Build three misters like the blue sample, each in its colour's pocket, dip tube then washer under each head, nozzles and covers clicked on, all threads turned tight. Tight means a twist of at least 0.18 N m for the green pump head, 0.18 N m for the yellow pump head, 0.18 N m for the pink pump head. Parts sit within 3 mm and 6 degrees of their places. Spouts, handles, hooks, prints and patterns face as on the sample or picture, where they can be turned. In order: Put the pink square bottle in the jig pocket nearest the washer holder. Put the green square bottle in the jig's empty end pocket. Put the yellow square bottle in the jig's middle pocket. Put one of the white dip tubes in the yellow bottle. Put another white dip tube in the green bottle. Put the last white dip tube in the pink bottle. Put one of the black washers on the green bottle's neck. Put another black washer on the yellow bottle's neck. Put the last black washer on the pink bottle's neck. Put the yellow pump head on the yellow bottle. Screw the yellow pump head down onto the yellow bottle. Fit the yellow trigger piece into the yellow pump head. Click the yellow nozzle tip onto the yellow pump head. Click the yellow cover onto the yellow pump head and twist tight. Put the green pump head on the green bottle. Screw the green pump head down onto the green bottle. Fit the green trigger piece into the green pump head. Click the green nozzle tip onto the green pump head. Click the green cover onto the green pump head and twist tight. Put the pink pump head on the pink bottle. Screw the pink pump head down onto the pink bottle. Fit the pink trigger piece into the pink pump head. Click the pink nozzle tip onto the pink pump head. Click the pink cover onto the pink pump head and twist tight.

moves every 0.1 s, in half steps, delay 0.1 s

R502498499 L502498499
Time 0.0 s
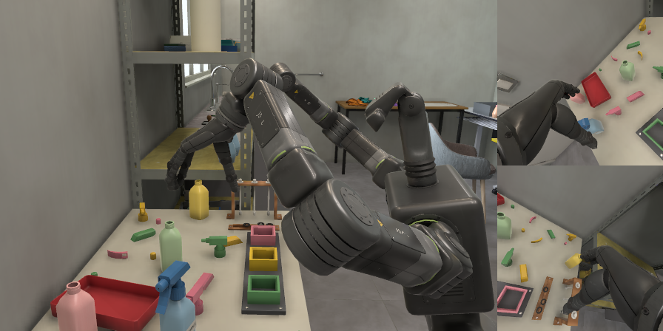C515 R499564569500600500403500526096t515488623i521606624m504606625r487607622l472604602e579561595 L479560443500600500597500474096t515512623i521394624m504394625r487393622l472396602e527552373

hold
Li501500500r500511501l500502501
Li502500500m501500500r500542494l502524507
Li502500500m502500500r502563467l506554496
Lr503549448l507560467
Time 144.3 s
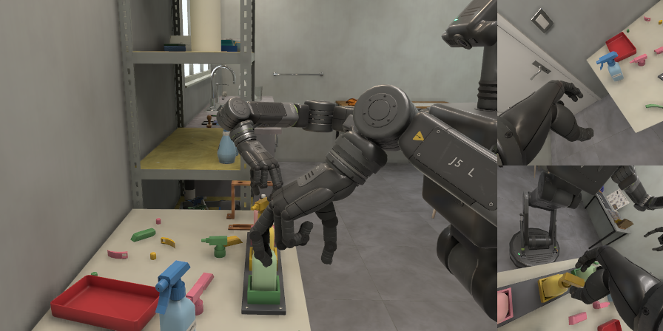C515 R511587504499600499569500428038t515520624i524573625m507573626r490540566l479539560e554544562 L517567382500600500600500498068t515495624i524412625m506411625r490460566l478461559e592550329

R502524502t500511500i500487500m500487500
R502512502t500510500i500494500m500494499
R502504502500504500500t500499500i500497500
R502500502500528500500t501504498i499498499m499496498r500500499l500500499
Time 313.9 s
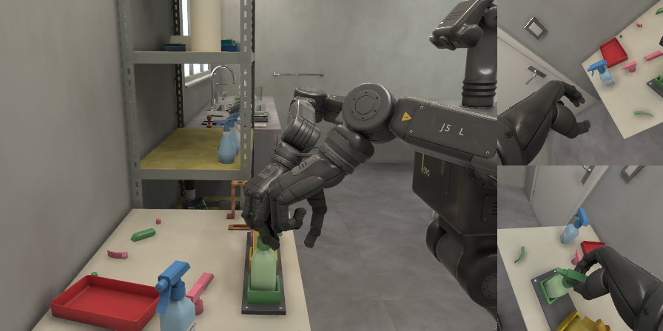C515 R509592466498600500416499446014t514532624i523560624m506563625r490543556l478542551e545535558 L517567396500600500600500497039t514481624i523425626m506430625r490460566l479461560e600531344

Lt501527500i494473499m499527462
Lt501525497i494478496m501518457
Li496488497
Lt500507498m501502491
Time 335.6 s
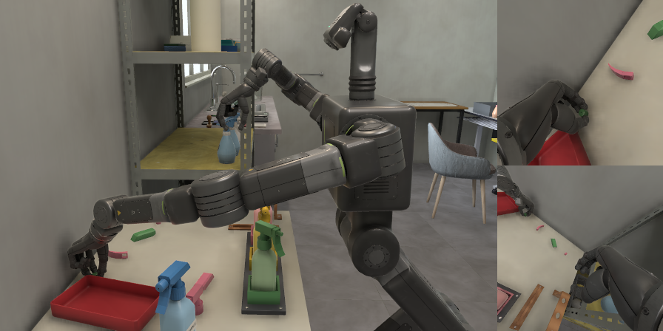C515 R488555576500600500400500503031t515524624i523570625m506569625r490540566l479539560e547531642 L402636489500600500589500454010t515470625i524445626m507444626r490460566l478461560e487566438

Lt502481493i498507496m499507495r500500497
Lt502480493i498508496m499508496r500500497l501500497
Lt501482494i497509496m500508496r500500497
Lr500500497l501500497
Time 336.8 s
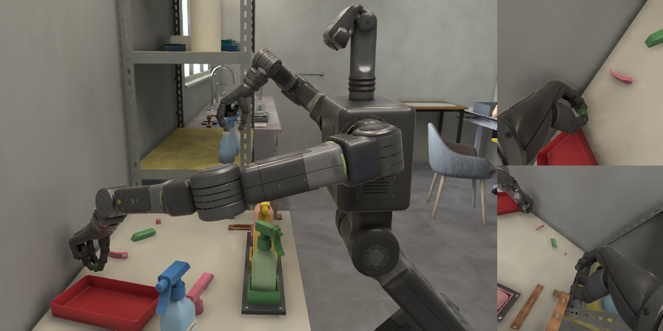C515 R488555576500600500400500503031t515524624i523570625m506569625r490540566l479539560e547531642 L406626488500600500589500454007t516467624i523445625m506444625r491459557l479460552e488557428

L576444482
L560460486
L532478491r500498499l500499499
hold
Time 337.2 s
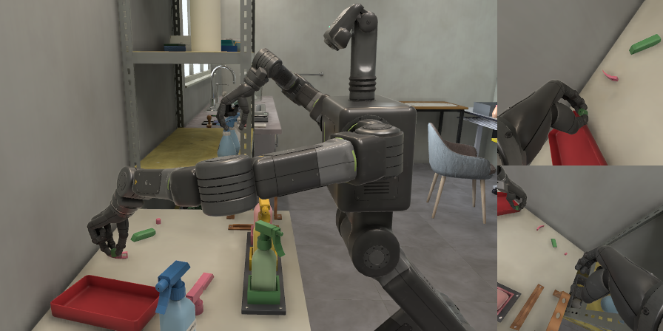C515 R489555575500600500400500503031t515524624i523570625m506569625r490540566l479539560e547531642 L418616485500600500589500454007t516467624i523445625m506444625r490458556l478459551e492552416

L502498500
hold
hold
hold
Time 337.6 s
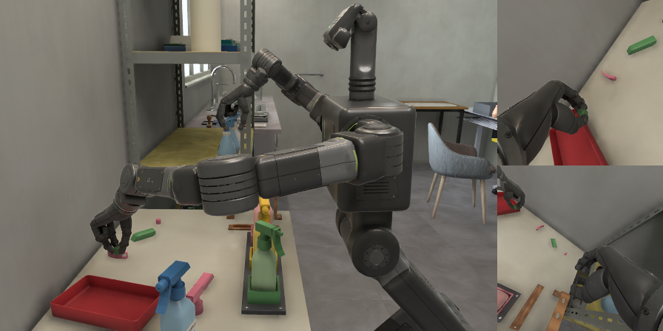C515 R488555576500600500400500503031t515524624i523570625m506569625r490540566l479539560e547531642 L419616485500600500589500454007t516467624i523445625m506444625r490457556l478458551e492552416

B500501500
B497507500
B491518500
B484532500
L506496488502498502500 B478543501
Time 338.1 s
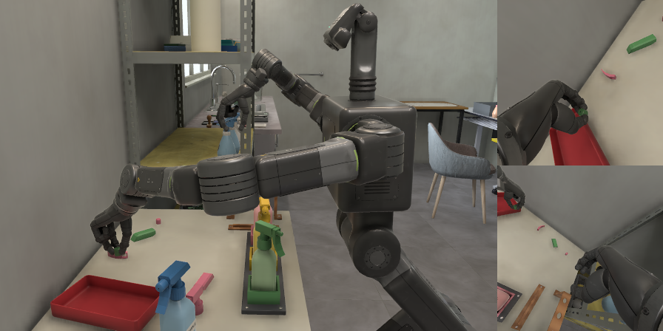C515 R490555572501600500400501503031t515524624i523570625m506569625r490540566l479539560e549530635 L420616482501600499589499454007t516467624i523445625m506444625r490457556l478458551e495552409

B475551501
B472556501
Lt500482494i499509497 B473556501
B474552501
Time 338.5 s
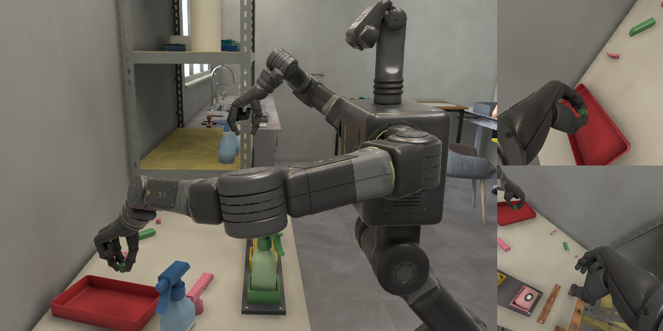C515 R501554548500600501400500502031t515524624i523570625m506569625r490540566l479539560e560531612 L431616457500600501589500455007t516467624i523445625m506444625r490457556l478458551e506552386

B478545501
B482536500
B488524500
B494511500
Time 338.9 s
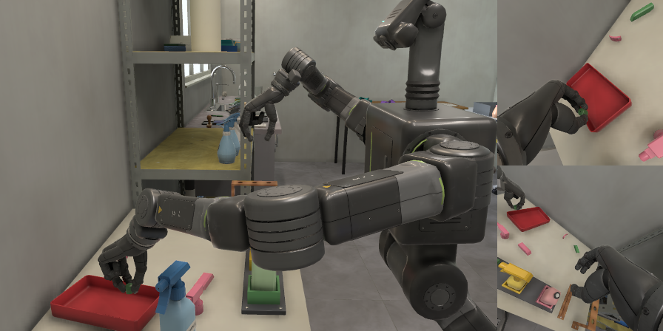C515 R509554530500600501400500502031t515524624i523570625m506569625r490540566l479539560e567531597 L440616439500600501589501455007t515466623i524446625m506444625r490457556l478458551e513552371

hold
hold
hold
hold
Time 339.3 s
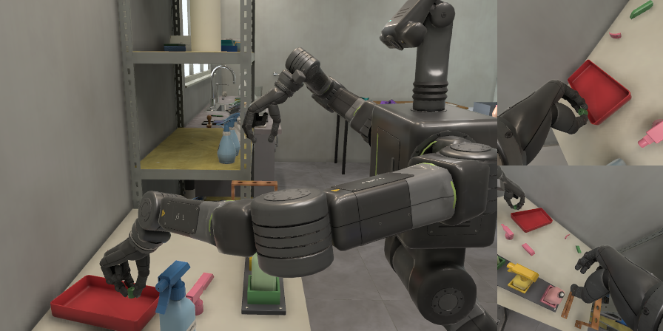C515 R509555530500600500400500502031t515524624i523570625m506569625r490540566l479539560e567531596 L440616439500600500589500455007t515466623i524446625m506444625r490457556l478458551e514552370

hold
hold
hold
hold
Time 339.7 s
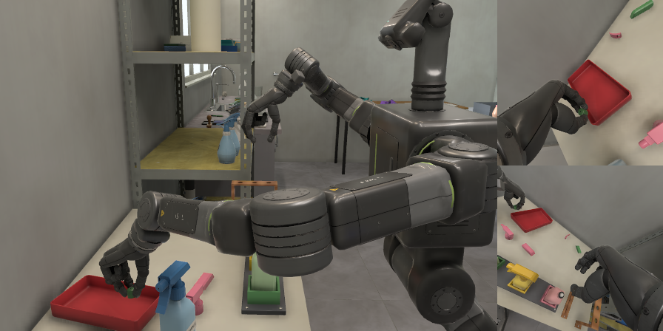C515 R509555529500600500400500502031t515524624i523570625m506569625r490540566l479539560e567531596 L440616438500600500590500455007t515466623i524446625m506444625r490457556l478458551e514552370

Rt500501501i500498500m500498501 L520480504
Rt500504501i500495500m500496501 L540460509498504504500t502483494i497509496m499510495
Ri500495500m500495500 L570432518490516516500
Rt500506500i500495500m500494500 L595422528483534532500
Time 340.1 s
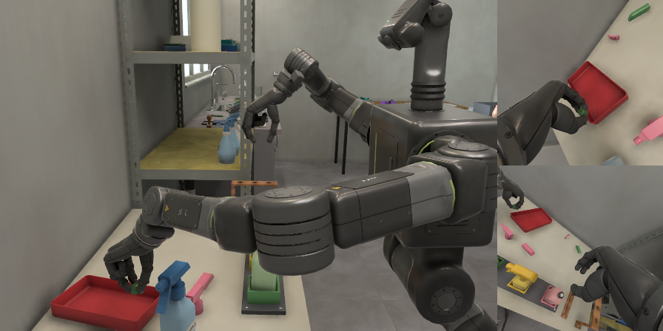C515 R509555529500600500400500502025t515526625i523566626m506567626r490540566l479539560e567531596 L445611440498600499589502454007t515466623i524446625m506444625r490457556l478458551e516548366

Rt500506500i500495500m500494500 L617422535477550551500
R502500494t500505500i500495500m500494500 L629436535476560565500e539484443
R499510476500494500500t500505500i500494500m500494500 L635458527482566572500e550514435
R497524456500488500500t500506500i500494500m500494500 L632476515490568574500e566542424
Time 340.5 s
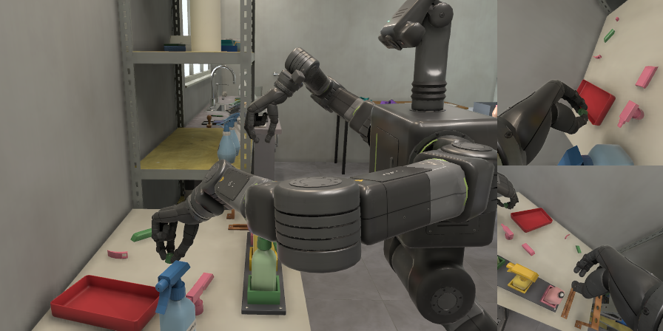C515 R509555529500600500400500502012t515533625i523560626m506559626r490540566l479539560e566531596 L466597446460591492563521425007t515466623i523446625m506444625r490457556l478458551e523545355

R492536434500480500500t500506500i500494500m500494500 L620490501500562568500e582564420
R490544420500474500500t500506500i500494500m500494500 L606498493506556562500e594568422
R490542422500472500500t500506499i500495499m500496499 L588502490509548552500
R495530444500478500500t500506498m500496498 L564504492507536538500
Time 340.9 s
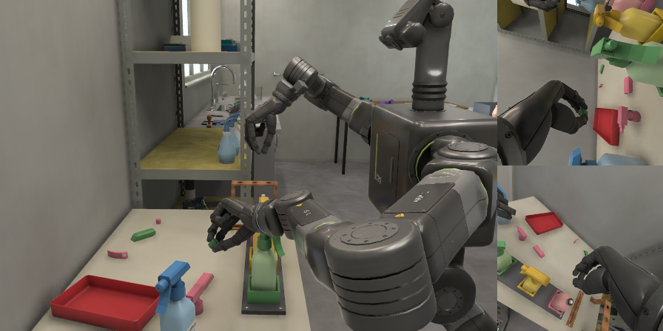C515 R508561518500600500401500490000t515539625i523554626m506552626r490540566l479539560e560529593 L486593448427567512520538410007t515466623i523445625m506444625r490457556l478458551e536555343

R497520464500484502500t501510496i499495498m500495497r500501498l500501498 L542504495507524524500
R497512476500488502500t501507498i499497499m500497498r500500497l501500497 L528502497506516516500
R497514478498488500500t500504499m500498499r500500497l501500497 L526504497506514514500
R497514476498488500500i500498499m499498499r500500497l500500497 L526504495506514516500
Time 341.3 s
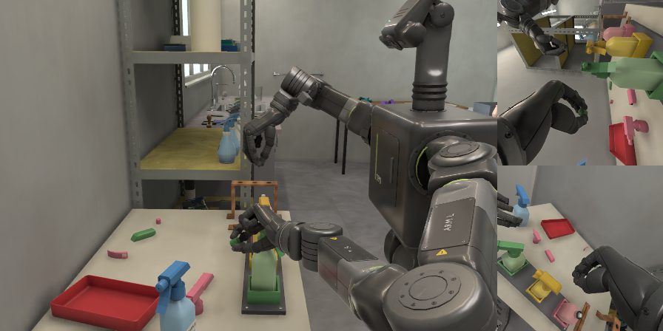C515 R507566509500600501403500477000t515542624i523551625m507550625r490540564l479539558e553529590 L496593448419550530494544410007t515466623i523445625m506444625r490457556l478458551e549563336

R497512476500488500500 L526502493506514516500
R497512474500488500500r500501498l500501499 L526500495506516516500
R497512476500488500500 L526500495506516514500
R497514476500488500500 L526502495506514514500
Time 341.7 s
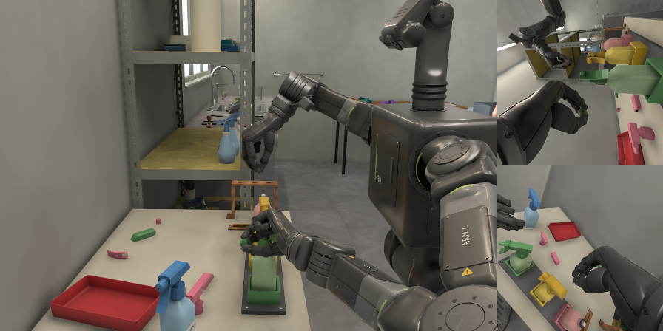C515 R507570503500600500405500468000t515542624i524551625m506551625r490541561l479540555e548529588 L502593447417538542478546414007t515467623i523445625m506444625r490457556l478458551e560569333

R495516474500488500500 L528504495506514516500
R495518470500486500500 L532502495508514516500
R495518468500484500500 L536502495510516516500
R495520466500484500500e478500485 L538500497512518516500e496476494
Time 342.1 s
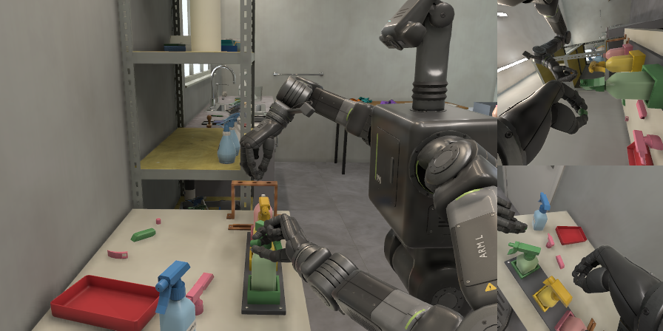C515 R506573498500600501409500460000t515542624i524551625m506551625r490541561l479540555e543530585 L508594446418528551466548419007t515466623i523445625m506444625r490457556l478458551e565570331

R495518468498484500500 L538502497512520516500e492478496
R495518468498484500500 L538502497512518516500e492484498
R495518468500484500500 L540502497510518516500e494488500
R495532454500480500500 L542502503512518516500e488496502
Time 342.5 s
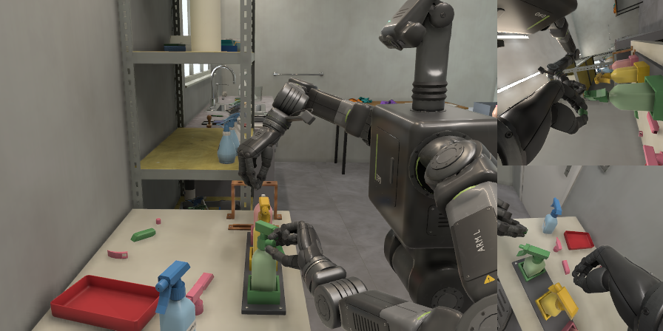C515 R505577491500600500414500449000t515542624i524551625m506551625r490541561l479540555e539531581 L516594446423514563451550429007t515466623i523445625m506444625r490457556l478458551e564566331

R492552428500470502500 L552502513514522518500e480508508
R490568420498466500500 L545502527514520516500
R492566434498472500500 L517500538510514512500
R495546464498484500500 L493500534
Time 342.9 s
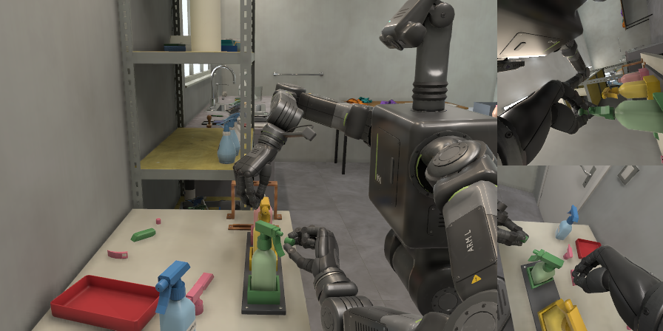C515 R503588477500600500425500434000t515542624i524551625m506551625r490541561l479540555e528536572 L525594449431500573437550440007t515466623i523445625m506444625r490457556l478458551e559569333

R498524486 L491498522
hold
R502498502 L502498502500500500500
hold
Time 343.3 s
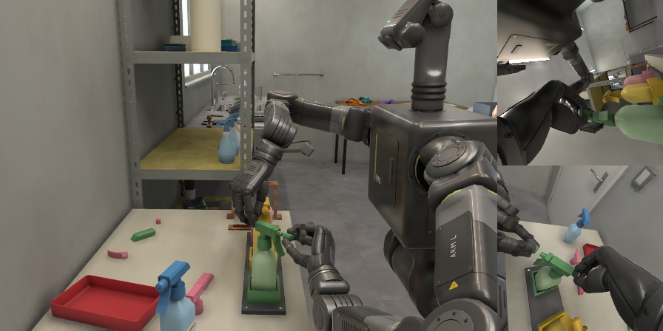C515 R503592474500600500428500430000t515542624i524551625m506551625r490541561l479540555e526538571 L523594453432498574435549442007t515466623i523446625m506444625r490457556l478458551e557571335

hold
hold
L500498502
R500498506 L498498504
hold
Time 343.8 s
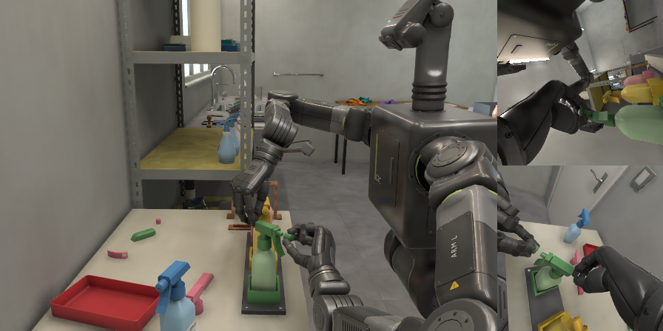C515 R503592474500600499428500430000t515542624i524551625m506551625r490541561l479540555e527538571 L523594453432498574435550442007t515466623i523446625m506444625r490457556l478458551e557571335

hold
hold
Lt502481494i498511496
R502500500 L498500504t503478492i497513495m499511495
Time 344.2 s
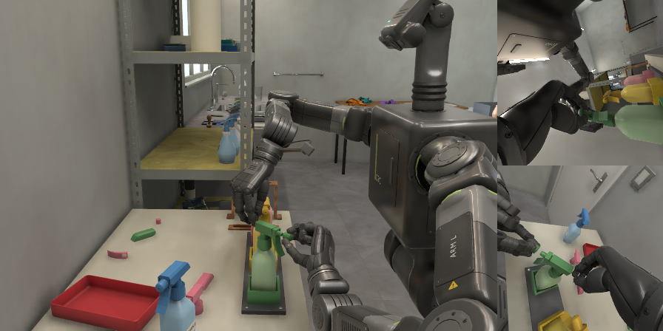C515 R503592475500600499428500430000t515542624i524551625m506551625r490541561l479540555e527538571 L523594453432498574435550442007t515466624i524446625m506444625r490457556l478458551e556572335

R502500498 L496500506498500498500t503477491m499512494
L492500510i497513494
R502500498500498500500 L492498510498500498500t502477491
L492498510
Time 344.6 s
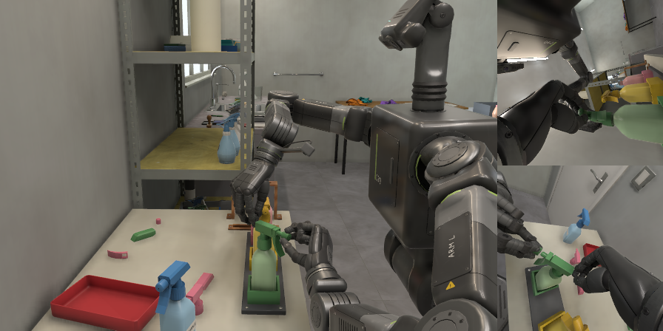C515 R503592474500600500429500430000t515542624i524551625m506551625r490541561l479540555e527538571 L522594454432499574436550442006t515466624i524446625m505445625r490457556l478458551e555572336

R504500498 L492498510
L492500510
R504500498 L490500510
R506500496 L488500510
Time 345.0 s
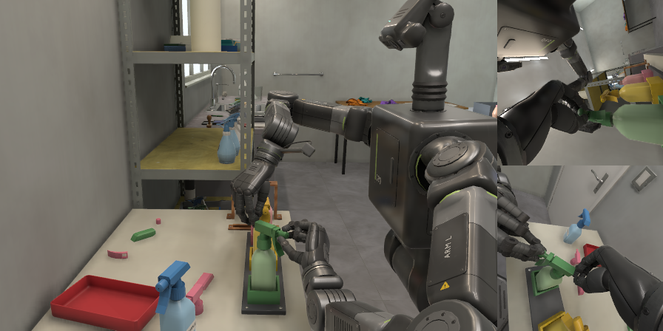C515 R503592474500600500429499430000t515542624i524551625m506551625r490541561l479540555e526539571 L521594456433500574436550442005t515466624i524446625m504445624r490457556l478458551e554573337

R508500496 L486500512
R508500496 L486500512
R510500494 L484500512498500500500
L484502512
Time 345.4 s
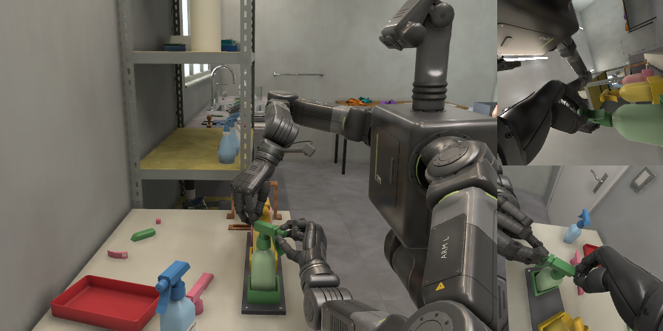C515 R503592474499600500428499430000t515542624i523550625m506551625r490541561l479540555e526539570 L520594457433500574436550442005t515465623i524446625m504444624r490457556l478458551e552574338

R500500502500500500500 L500500500500500500500
R500500502500498498500
hold
Ri499498500
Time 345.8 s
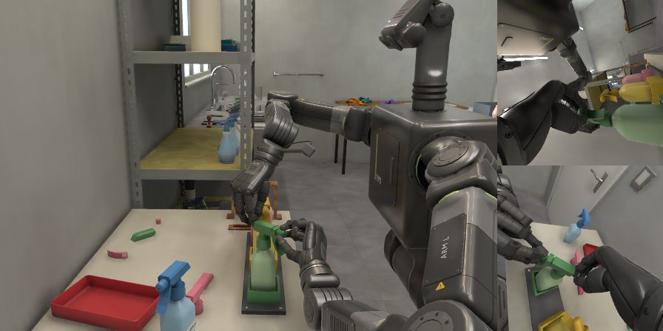C515 R503592474500600500428500430000t515542624i524551625m506551625r490541561l479540555e526539571 L520594457433500574436550442005t515465623i524446625m504444625r490457556l478458551e553574338

hold
hold
R504500502 L494502502498498500500
R504500500 L492502504
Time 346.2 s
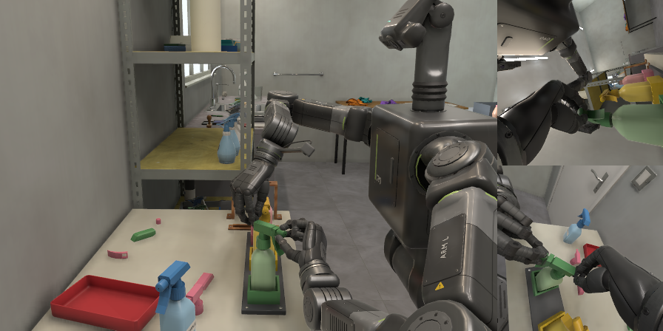C515 R503592474500600500429500430000t515542624i523551626m506551625r490541561l479540555e526538571 L520594457433500574436550442005t515465623i524446625m504444625r490457556l478458551e553574338

R506500498 L492502506498498500500
L490502508498496500500
R508500496 L488502510
L486502510
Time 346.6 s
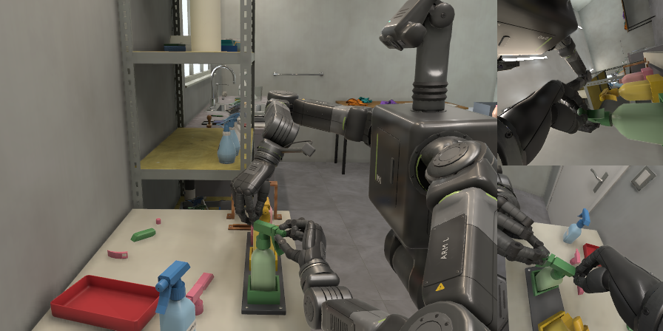C515 R503592474500600500428500430000t515542624i523550625m506551625r490541561l479540555e526538570 L519594457431500573437549440005t515465623i524446625m504444624r490457556l478458551e553574338

R510500494 L486502512500496500500
R512502492 L484504512
L488502510
hold
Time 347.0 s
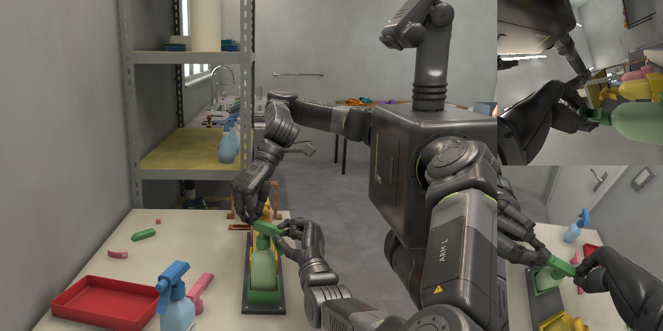C515 R503592474499600500428500431000t514542624i523550625m506550625r490541561l479540555e526538570 L519594458430499572437550440005t515465623i524446625m504444624r490457556l478458551e552575338

hold
R508502498 L492502506
R504502500t501504498 L494502502
R500502502i501500499 L498502500
R496502504 L500502498
R496500506 L502500496
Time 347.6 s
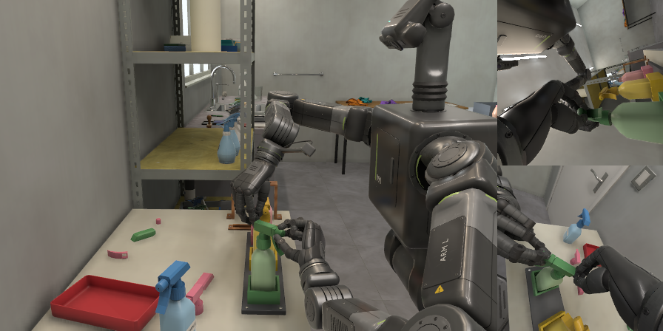C515 R503592474500600500428500430000t515542624i523550625m506550625r490541561l479540555e526539571 L519594458430500572438550440005t515465623i524446625m504444624r490457556l478458551e553575338

R494500508 L504500496
Rt500503499
Ri499498500
Rt500504499
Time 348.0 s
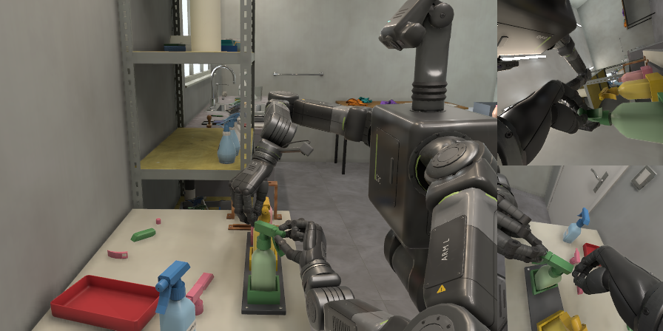C515 R502593475500600500429500430000t515542624i524551625m506550625r490541561l479540555e527539571 L519594457430500572438550439005t515465623i524446625m504444625r490457556l478458551e553575338

hold
Rt500504499
L498500498500502500500
R498498502 L496500496500508500500
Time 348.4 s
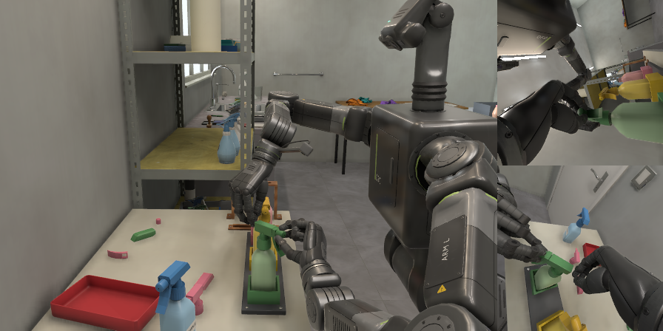C515 R502593475500600500429500430000t515542624i523551625m506550625r490541561l479540555e527539571 L519594457431500572437550440005t515465623i524446625m504444625r490457556l478458551e553574337

R496496504 L494500494498516500500
R496496506 L492500492498522498500
L488500490498526498500
L486500490500526500500
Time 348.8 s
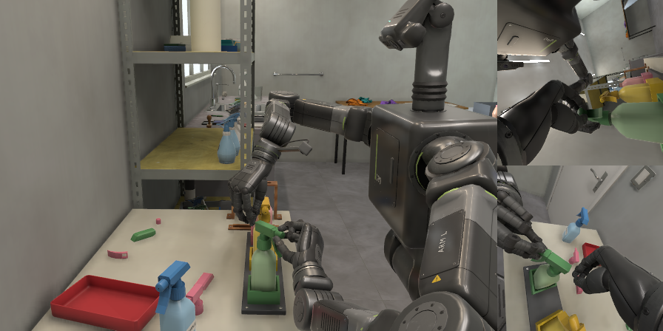C515 R502592476500600500429500430000t515542624i523551625m506550625r490541561l479540555e527539572 L518594456441500581430550448005t515465623i524446625m504444625r490457556l478458551e550570338

R500498500 L486500492500528500500e460470513
L486500492500526500500e454468519
L486500494498524500500e456468519
L490500496498520500500e464474517
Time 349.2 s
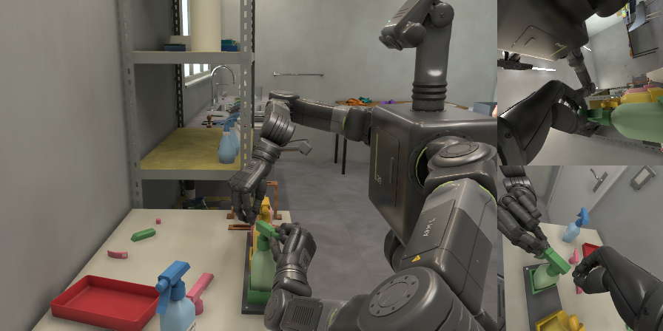C515 R502592476500600500429500430000t515542624i523551625m506550625r490541561l479540555e527539572 L516594454455500589423550461005t515465623i524446625m504444625r490457556l478458551e544565340

L494500498498514500500
hold
L500500500
hold
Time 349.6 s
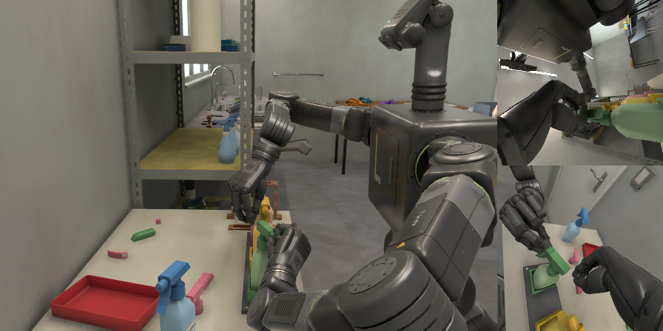C515 R502592476500600500429500430000t515542624i523551625m506550625r490541561l479540555e527539572 L515594454462501593419549467005t515465623i524446625m504444625r490457556l478458551e539562342

hold
Li497512495
hold
hold
R502500500
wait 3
R500484502t500501500i500501500m500501500 Lt501489496i498506497m501506497
R496470506t500489501i502512501m501513501r500500502l500500502 L500500500t500501500i500501500m500501500e494494504
R482466516500506500500t500476501i503523501m500521501l500498503 Li500499500m500499500e492490504
R465476529500512500500t500473500i501525500m500523500r500500502 L502500498t500501500i500499500m499499500
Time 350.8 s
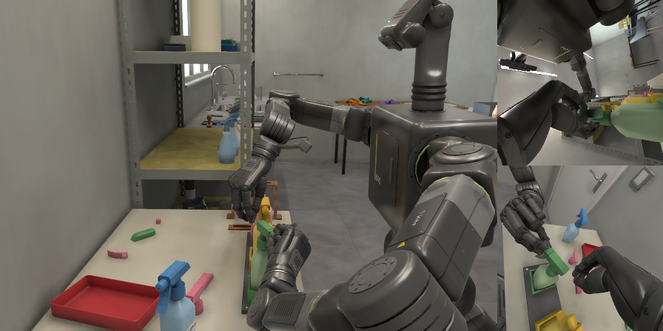C515 R501590476500600500429500430000t515540624i524554626m506554625r490541561l479540555e528537572 L515594454462501593419549467007t515466623i524445625m505443625r490457556l478458551e538561342

R439500549500526500500i499518499m500518499r500500502l501499502 L508500488502500500500t500501500i500498500m500498500
R420522566500538500500i498509499r500500502 L509498476t500502500i500498500m500498500
R410542574500550500500m500505500r500500502l500501501e512520516 L507500460t500508500i500489499m501491499r500502504l500501503
R406548576500558500500r500500502l500501501e504518506 L495500448498496498500i500489499m501491500
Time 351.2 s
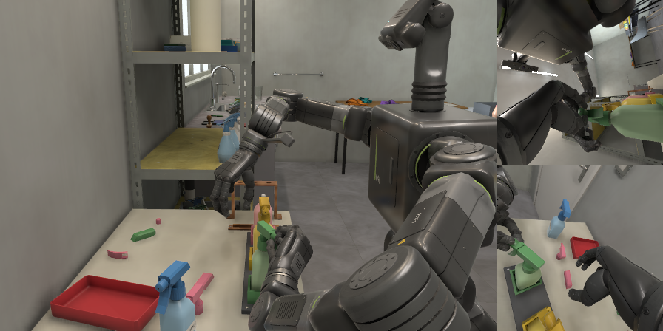C515 R488590487501600500416500445052t515513624i524580625m506580625r490541564l479538559e531539576 L516594450462500593420550467013t515469624i524441626m504440625r490457556l478458551e541560340

R402552578500566502500 L461504445488480492500t500505501i500492500r500502507l501502505
R404554576500570502500r500499501 L427504454476460487500t500500501i500498501m501498501l501501503
R406558576500574500500 L405502462463438477500r500500504l501502503
R410554572500570500500 L407494470459428469500m501500500r500500502l501501503
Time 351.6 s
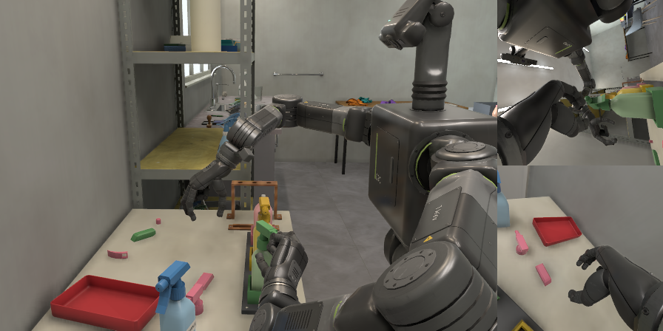C515 R469601502500600499401500488053t515513624i524581625m506581625r490540566l479539560e529544575 L506596440446513584431550448028t515475624i524432626m506432625r490460563l479460556e550554334

R437536552502550502500 L439492477469444473500r500500502
R467520527502528502500 L474492487484468482500r500500502
R484508512500516502500 L490494492492482490500l500500501
R488506510500512502500e492498490 L492494496496486492500
